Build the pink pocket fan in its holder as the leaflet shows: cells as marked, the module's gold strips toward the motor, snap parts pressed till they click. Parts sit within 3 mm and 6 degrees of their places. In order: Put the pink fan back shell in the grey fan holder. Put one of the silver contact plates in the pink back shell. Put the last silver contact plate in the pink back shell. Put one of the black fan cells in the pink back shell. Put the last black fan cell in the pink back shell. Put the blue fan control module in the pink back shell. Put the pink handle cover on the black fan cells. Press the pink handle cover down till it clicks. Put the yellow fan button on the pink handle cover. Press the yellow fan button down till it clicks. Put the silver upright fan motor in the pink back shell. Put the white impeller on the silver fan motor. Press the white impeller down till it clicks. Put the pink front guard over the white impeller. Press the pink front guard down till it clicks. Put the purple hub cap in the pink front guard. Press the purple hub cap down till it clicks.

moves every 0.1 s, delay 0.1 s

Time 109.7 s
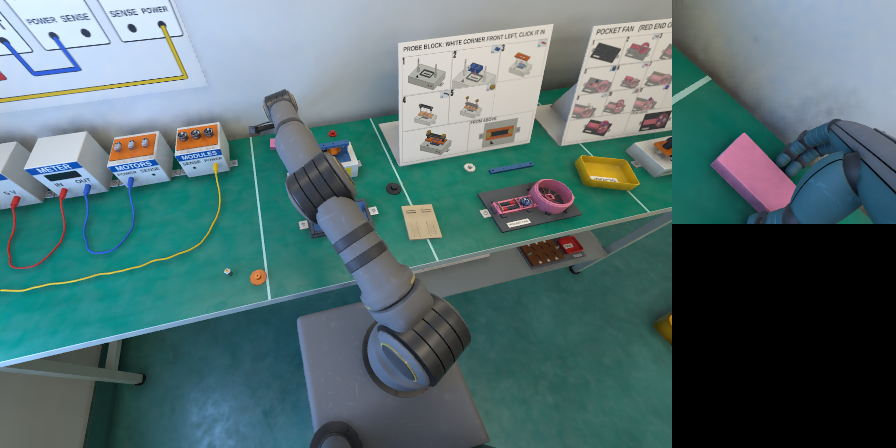C557 R466644419500600500490500599046t513510605i518568605m503569605e498581321

hold
Rt500504500i500497500m500497500
Rt500506500i500495500m500495500
Rt500506500m500495500
Rt500505500i500495500m500495500
Rt500505500i500496500m500495500
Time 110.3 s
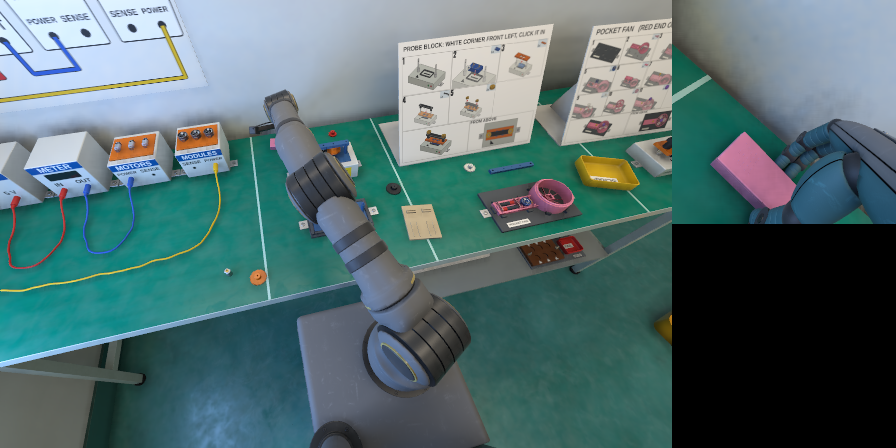C557 R467644419500600500490500599037t513514605i518564605m503565605e498581321

Ri500496500m500495500
Rt500501500i500501500m500499500
Rt500506499i500498500
Rt501512497i500494499m500498499
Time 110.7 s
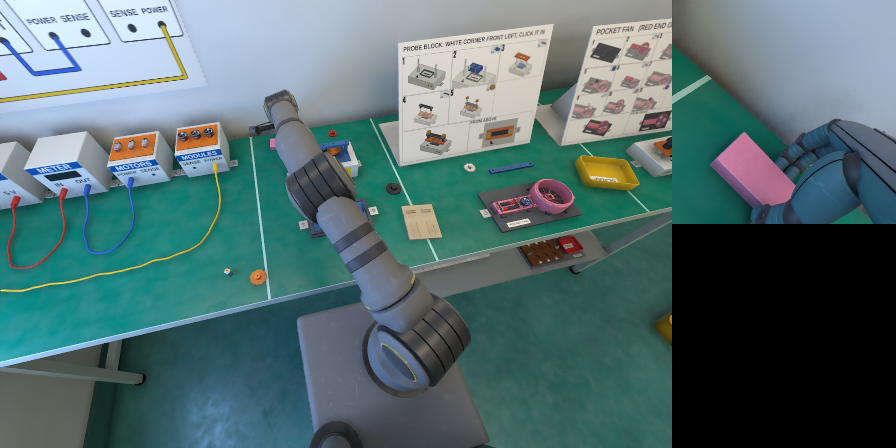C557 R467644419500600500490500599034t513516605i518562605m503562606e498581321

Rt501515496i500491498m500496498
Rt501513497m500495498
R500496500t501513497i499490498m500493498
R501491500
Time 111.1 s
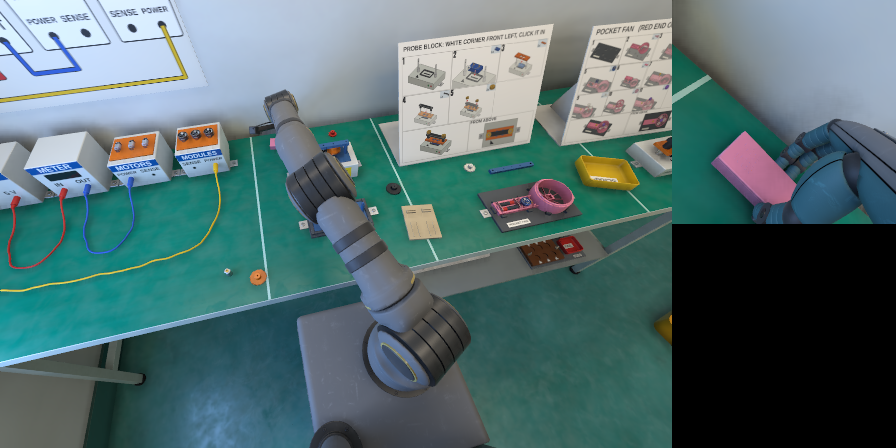C557 R467644419500600500490500599031t513518604i518562605m503562605e498581321

R502481500m500494499
R504472500
R506463501
R507458501
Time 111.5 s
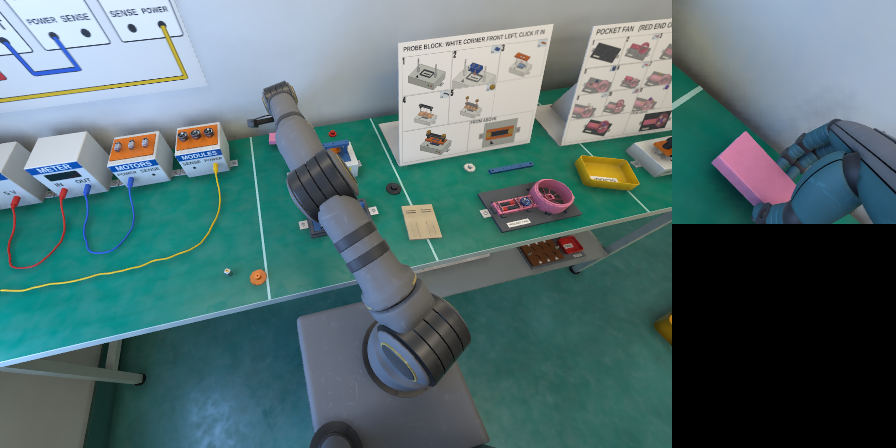C557 R467637419500600500490500599031t513518604i517561605m503561605e499579320

R506463501
R505472500
R503484500
hold
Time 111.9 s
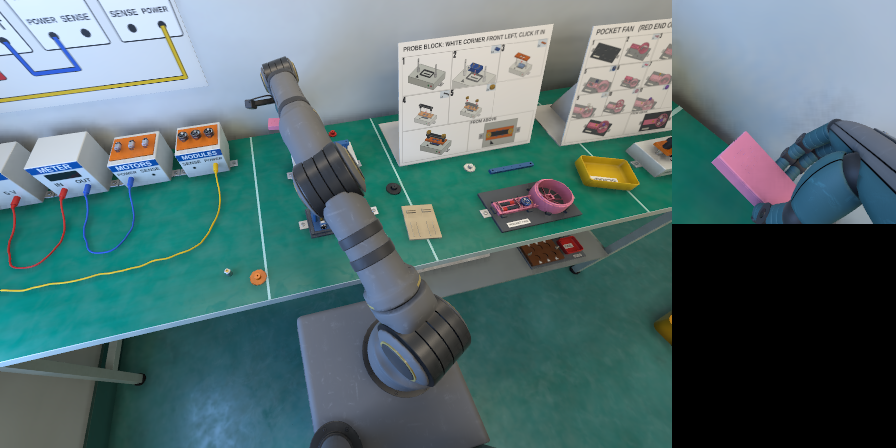C557 R469626419500600500490500599031t513518604i517561605m503561605e501575320

hold
hold
R507498497
R516496494t500514497
R532491488500499500500
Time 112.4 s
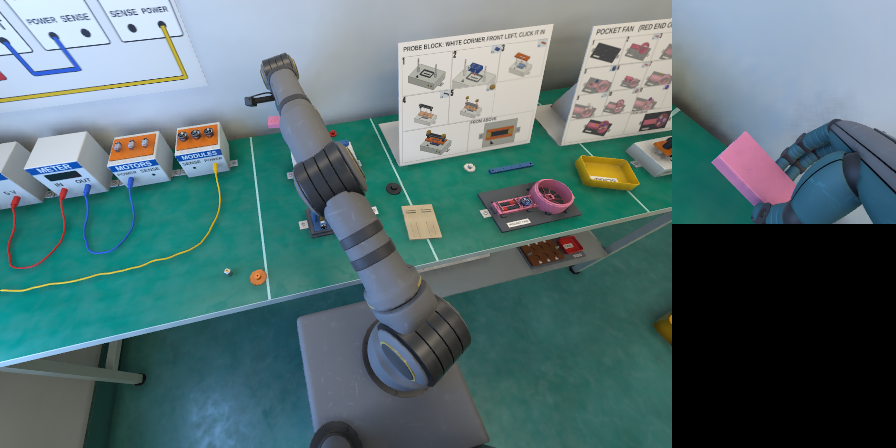C557 R469625419500600500490500599031t513518604i517561605m503561605e502574319

R546488482500498500500
R558485477
R563485474499498500500
R565485474499498500500
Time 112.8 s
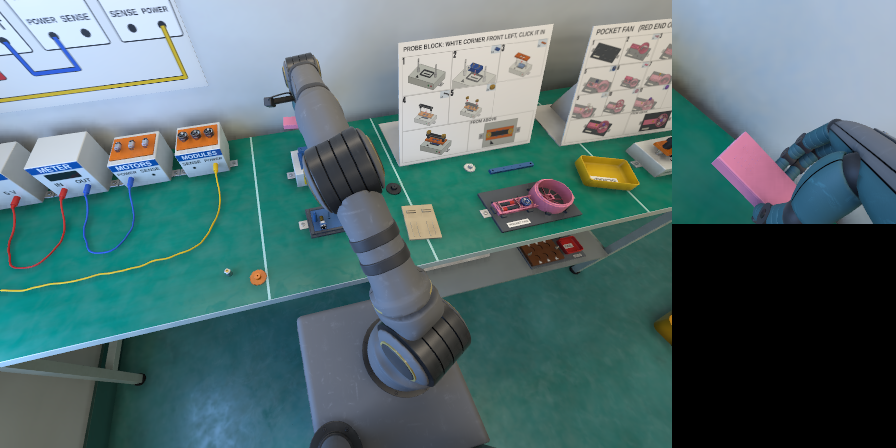C557 R483621414500600501488499599031t513518604i517561605m503561605e508562312

R566486474499498500500
R566488474499498500500
R566490474499498500500
R566492474499498499500
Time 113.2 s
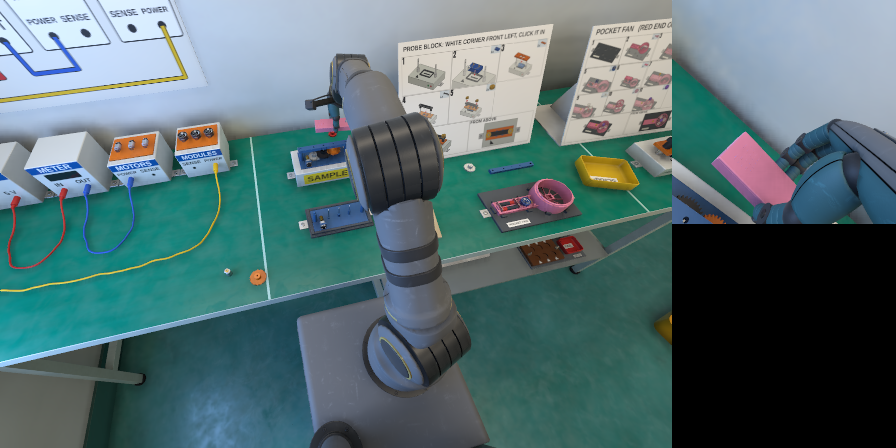C557 R505617404499600500486500599031t513518604i517561605m503561605e520550303

R566493474499498500500
R566495474499498500500
R566496474499498500500
R566498474499498500500
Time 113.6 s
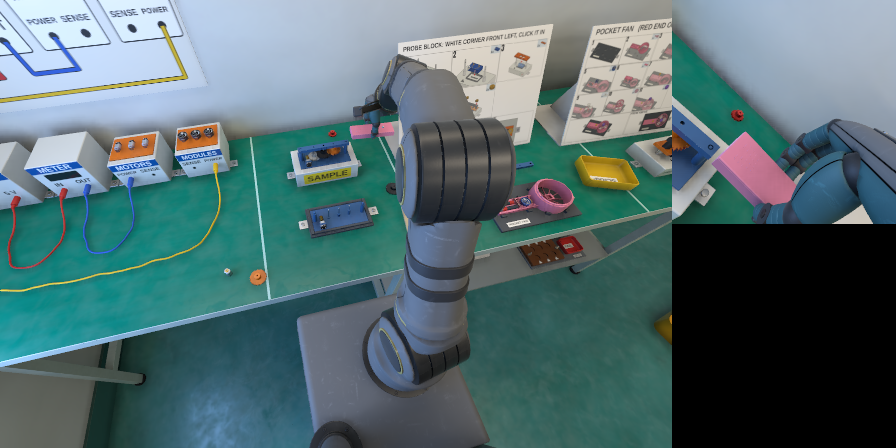C557 R528614395499600500483500599031t513518604i517561605m503561605e530545295

R566499474499498500500
R566501474499498500500
R566502474500497500500
R566504474
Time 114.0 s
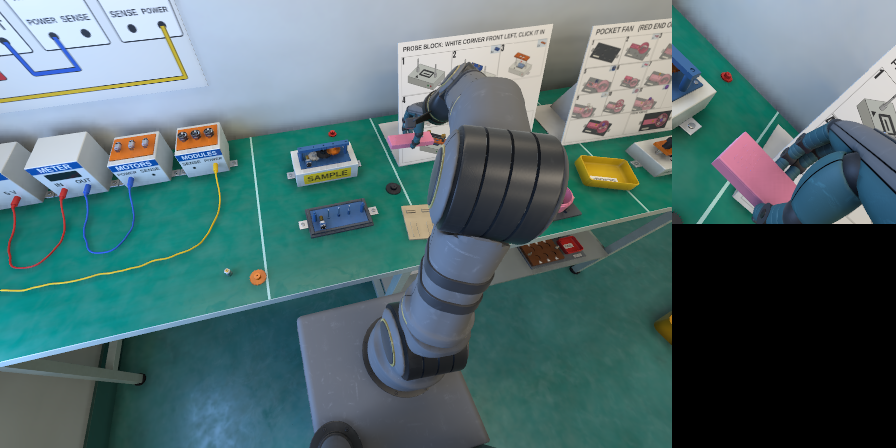C557 R551614386499600499481501598031t513518604i517561605m503561605e536543291

R566505474500498500500
R565507474499498499500
R565509475499498499500
R565512475499498499500e516510522
